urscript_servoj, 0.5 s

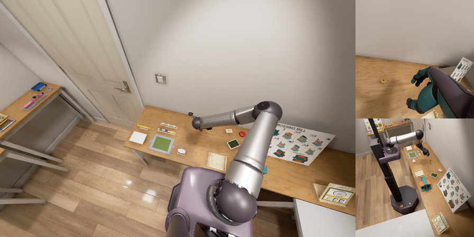R joints 16 81 48 104 58 -72 -41, 520 109 975, 0 0 -100, 80 -60 0, 40, tips 15 20 124, 24 74 126, 6 74 125, -10 40 66, -22 39 60. Torso joints 949. Base. Camera 13 179 1822, 53 15 -83, 28 -96 0
servoj([0.2731, 1.4060, 0.8404, 1.8092, 1.0082, -1.2559, -0.7220])
rq_move(149)
set_thumb([0.015, 0.020, 0.124])
set_index([0.024, 0.074, 0.126])
set_middle([0.006, 0.074, 0.125])
set_ring([-0.010, 0.040, 0.066])
set_little([-0.022, 0.039, 0.060])
set_torso([0.949])
set_base([0.000, 0.000, 0.0000])

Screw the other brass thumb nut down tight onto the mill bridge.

servoj([0.2698, 1.4077, 0.8409, 1.8055, 1.0097, -1.2567, -0.7232])
set_thumb([0.015, 0.019, 0.124])
set_index([0.024, 0.075, 0.126])
set_middle([0.006, 0.075, 0.126])
set_ring([-0.010, 0.041, 0.066])
set_little([-0.021, 0.039, 0.059])
set_base([0.003, 0.010, 0.0016])
